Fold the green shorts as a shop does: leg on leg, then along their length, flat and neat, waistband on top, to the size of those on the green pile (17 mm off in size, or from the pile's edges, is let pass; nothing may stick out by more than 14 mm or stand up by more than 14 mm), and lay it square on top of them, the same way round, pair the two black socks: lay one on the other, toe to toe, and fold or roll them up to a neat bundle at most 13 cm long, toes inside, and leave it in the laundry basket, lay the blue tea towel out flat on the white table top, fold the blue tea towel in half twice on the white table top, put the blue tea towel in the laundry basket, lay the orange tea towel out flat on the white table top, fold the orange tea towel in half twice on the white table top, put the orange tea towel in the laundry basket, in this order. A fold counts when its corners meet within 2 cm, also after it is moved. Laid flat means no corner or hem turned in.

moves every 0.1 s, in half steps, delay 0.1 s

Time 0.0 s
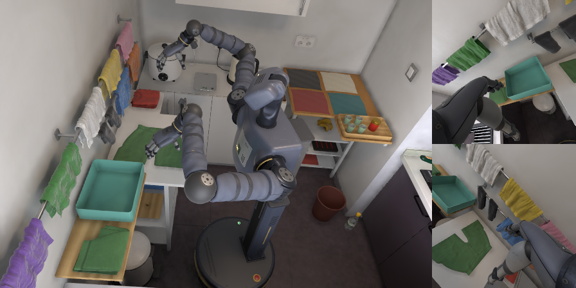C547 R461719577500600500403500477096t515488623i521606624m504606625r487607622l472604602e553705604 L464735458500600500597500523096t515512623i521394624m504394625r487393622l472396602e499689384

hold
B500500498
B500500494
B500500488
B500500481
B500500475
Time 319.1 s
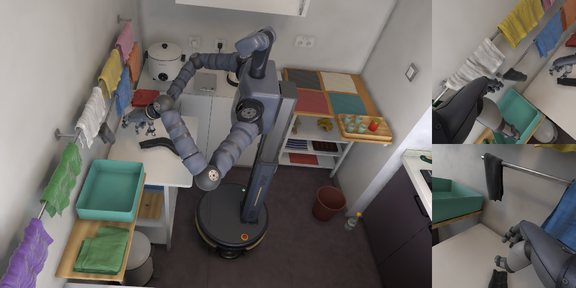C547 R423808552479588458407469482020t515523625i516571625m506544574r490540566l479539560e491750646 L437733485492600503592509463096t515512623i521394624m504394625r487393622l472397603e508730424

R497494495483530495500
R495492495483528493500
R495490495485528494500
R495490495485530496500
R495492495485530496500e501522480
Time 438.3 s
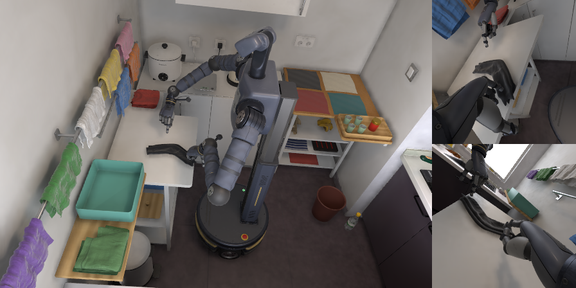C547 R453831588492593464481463409000t532578594i529610621m505540564r490538559l478537555e519763666 L499831527505600495577493436059t515504624i515403626m506456574r490460566l478461560e523771434

R501514467 L514506487522500525500
R501512467 L514508485522498527500
R500514471 L514512485522498527500
R501514473 L514514487522498527500
R501516482 L511514489522498527500e551494489
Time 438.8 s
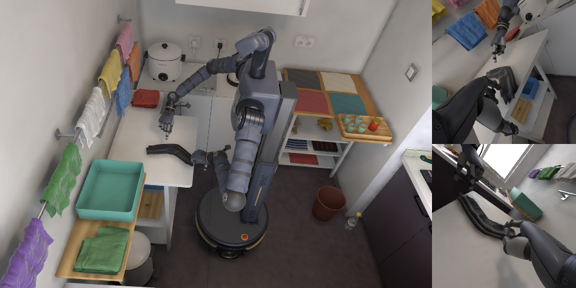C547 R454835579492593463482463409000t532578594i529610621m505540564r490538559l478537555e516767661 L502832525482597515576523439059t515504624i515403626m506456574r490460566l478461560e539768426

R500516485 L508514492522500527500
R499516487 L506516493522500527500
R499518487 L506518493522498527500
R501518490 L505520495522498527500
R500518494 L505522497522498527500
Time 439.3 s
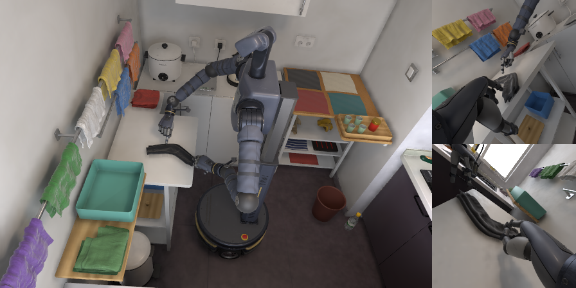C547 R454839575492593464482463409000t532578594i529610621m505540564r490538559l478537555e515770658 L503836523460586532567551447059t515504624i515403626m506456574r490460566l478461560e551768425

R499518496 L505522497522500527500
R499518496 L504522499520500524500
R501514496 L502518501516500519500
R500510500 L502514501511500513500
L500506500506500508500
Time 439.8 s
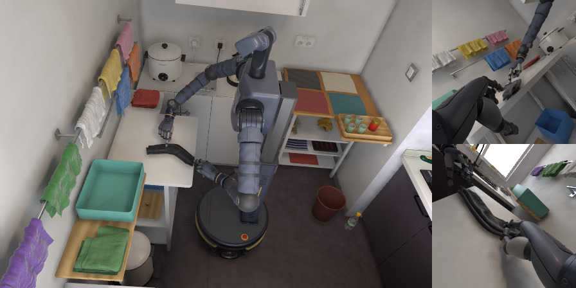C547 R454844573492593464482463409000t532578594i529610621m505540564r490538559l478537555e515772655 L504842523442568546554573458059t515504624i515403626m506456574r490460566l478461560e552775430

L500502500
hold
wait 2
R500502500
hold
R500504500
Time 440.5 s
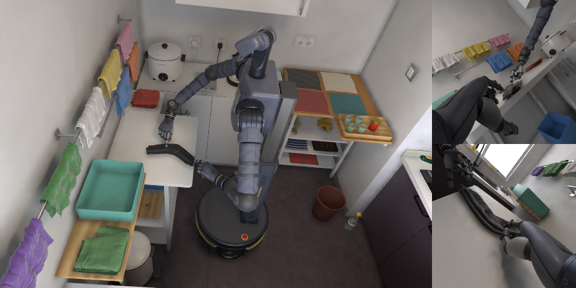C547 R453845573492593464482463409000t532578594i529610621m505540564r490538559l478537555e515773654 L504842523440565547551576460059t515504624i515403626m506456574r490460566l478461560e552777432

hold
R501504498
hold
R500502500
R499502502
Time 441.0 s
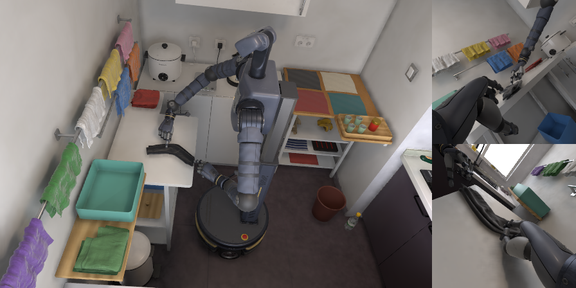C547 R454846573492593464482463409000t532578594i529610621m505540564r490538559l478537555e515773654 L504842523440565547551576460059t515504624i515403626m506456574r490460566l478461560e552777432

R500504500
R500504500
R500504500
Ri500499501
hold
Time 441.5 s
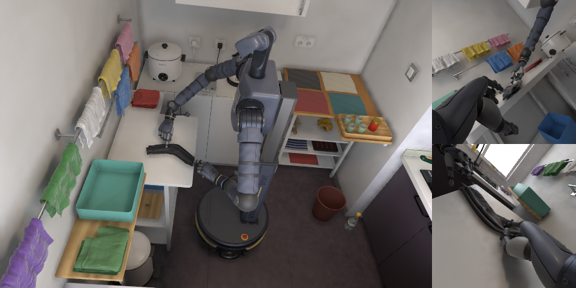C547 R453846573492593463482463409000t532578594i529611621m505540564r490538559l478537555e515774653 L504842523440565547551576460059t515504624i515403626m506456574r490460566l478461560e552776432

R500502500
Ri499498501
Ri499497501
hold
R500502500
hold
R502502499
R505502497i500497501
R507504496
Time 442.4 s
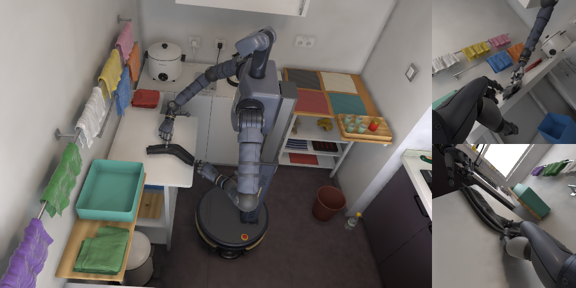C547 R454846573492593463482462409000t532578594i528611621m505540564r490538559l478537555e515774653 L504842523440565547551576460059t515504624i515403626m506456574r490460566l478461560e552777432

R508504494i500497500
R511502491
R513502489i501496501
R515504490i501497501
R516504488
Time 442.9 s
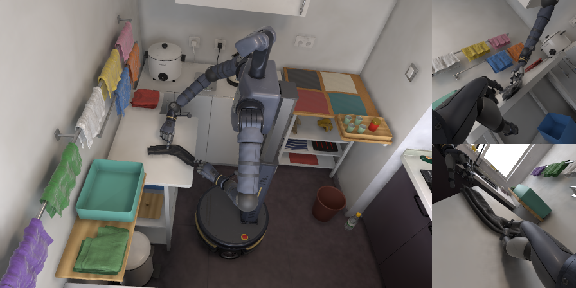C547 R456846571492593463481462409000t532578594i528609621m505540564r490538559l478537555e516774654 L504842523440565547551576460059t515504624i515403626m506456574r490460566l478461560e552777432

R516504488
R516504488
R516504488
R513502489i501498502
R513502491
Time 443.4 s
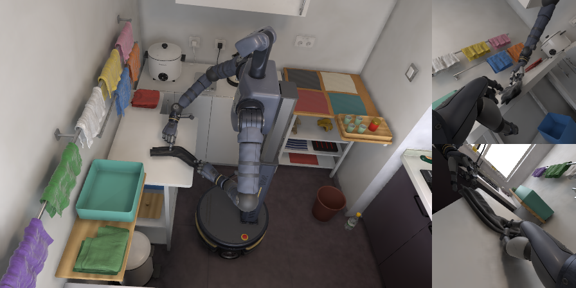C547 R460847568492593463481462409000t532578594i528610621m505540564r490538559l478537555e517774654 L504842523440565547551576460059t515504624i515403626m506456574r490460566l478461560e552777432

R510504492
R508504492i501497501
R508502494
hold
Ri500496501
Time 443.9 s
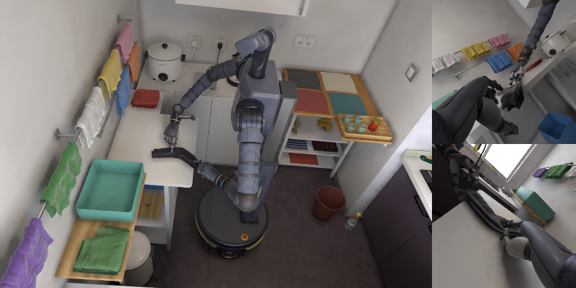C547 R462846566492593463481462409000t532578594i529610622m505540564r490538559l478537555e517774655 L504842523440565547551576460059t515504624i515403626m506456574r490460566l478461560e552777432

hold
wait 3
L498500501t500495500i500505500
L496498505t500488500i500511500
L493496509i500511500
L490496512t500489500i500510500
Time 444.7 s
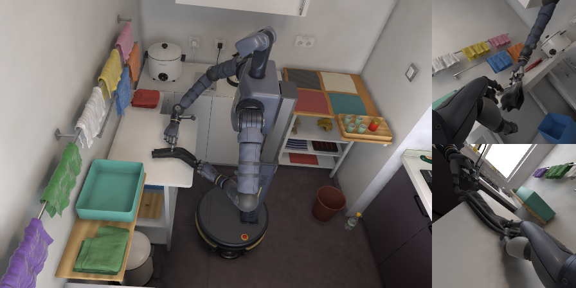C547 R462846566492593463481462409000t532578594i529610621m505540564r490538559l478537555e517774655 L503842523440565547551576460051t515498625i515409626m506456574r490460566l478461560e552777432

Ri499497501 L488496513499500502500t500498500i500502500
L488496513t501489499i501511499m500500499r500500498l501500498
L490496512t500497500i500504500m500500501r500500499l501500500
L490498512t500497500r500500501
L491498510i499498500r500500501
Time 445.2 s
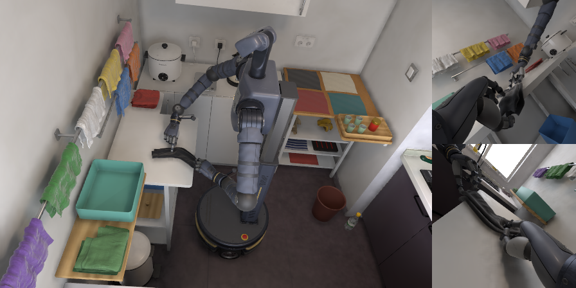C547 R462846566492593463481462409000t532578594i529610621m505540564r490538559l478537555e517774655 L501841526440564547550577460031t515485624i516423625m506456573r490460565l479461559e551778433

L492498506
hold
Ri500496501
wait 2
Lt500495500i500505500
L500500500500498500500
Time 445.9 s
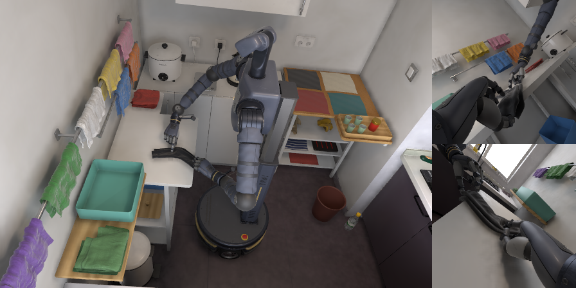C547 R462846566492593463481462409000t532578594i529610621m505540564r490538559l478537555e517774655 L499841528440564547550577460032t515485625i515421625m506456575r490460566l479461560e551779434

Lt500495500i500505500
Ri500497502 Lt500495500i500505500
L499500502t500496500i500505500
Lt500496500i500505500
R500504500 Lt500495500i500505500
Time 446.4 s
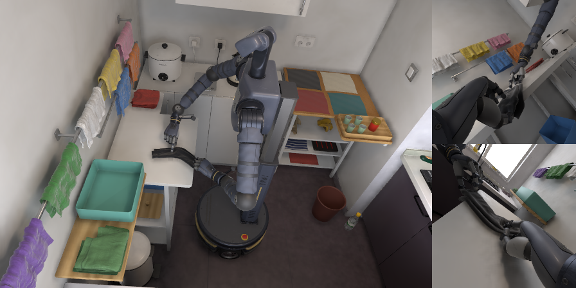C547 R462846566492593463481462409000t532578594i529610622m505540564r490538559l478537555e517774655 L499841528439564547551577461020t515478625i515429625m506456575r490460566l479461560e551779434

Lt500495500i500505500
Ri500496501 Lt500495500i500505500
Lt500495500i500505500
Lt499495500i500505500
Lt500495500i501506500
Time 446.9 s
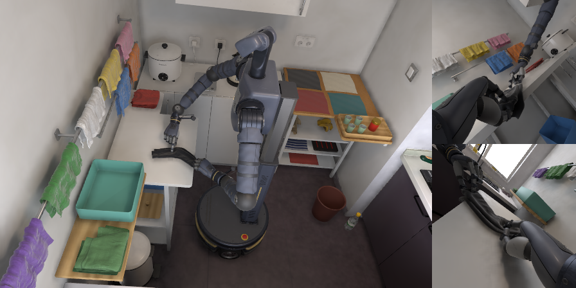C547 R462846566492592463481462409000t532578594i529610621m505540564r490538559l478537555e517774655 L499841528439564547551577461010t515471625i515436626m506456575r490460566l479461560e551779434

Lt500495500i501506500
Lt500495500i500506500
Lt500495500i500506500
Lt500495500i501506500
Lt500494500i501506499
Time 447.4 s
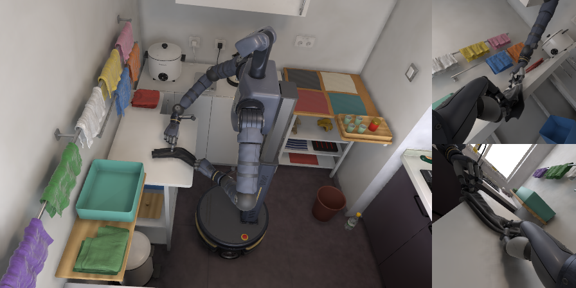C547 R462846566492592463481462409000t532578594i529610621m505540564r490538559l478537555e517774655 L499841528439564547551577461000t515463625i516445626m506456575r490460566l479461560e551779434

Lt500494499i501507498
Lt500492499
Lt500494499i501504499
Lt500492497i501508497m500500499
L501500498t500504500i500497501
L502500499501502502500t499526501i498474502
